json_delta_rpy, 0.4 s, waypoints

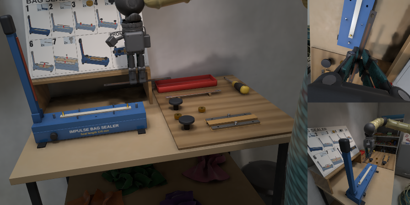R 743 -161 149, 1 0 -100, 80 -61 1, 13. Base. Camera 81 422 435, 66 -64 -40, -72 -69 -7

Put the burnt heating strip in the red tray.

{"arm": {"position": {"x": -56.6, "y": -153.1, "z": -0.1}, "rotation": {"roll": -0.3, "pitch": 0.3, "yaw": 0.5}, "grip": 0.00}, "base": {"forward": 0.0, "left": 0.1, "turn_left": 0.0}}
